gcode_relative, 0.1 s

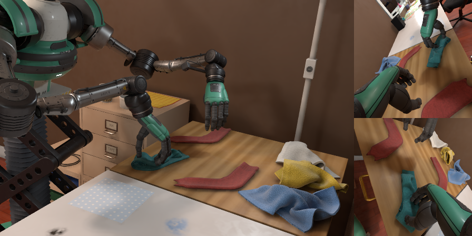R 447 -85 206, -23 -8 -97, 92 32 -25, 38, tips 15 20 125, 21 73 125, 5 74 125, -12 74 122, -28 76 110. L 586 113 263, 1 0 -100, -25 97 0, 42, tips 15 -18 124, 21 -75 125, 4 -75 126, -13 -76 122, -27 -78 109. Base. Camera 748 -1023 670, -22 92 -33, 97 25 7

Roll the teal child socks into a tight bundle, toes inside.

T1 G91 G1 X-0.2 Y-0.1 Z0.6 A0.0 B-0.2 C0.0 S37.1
T1 M100 (middle) -1.1 -0.9 -0.1
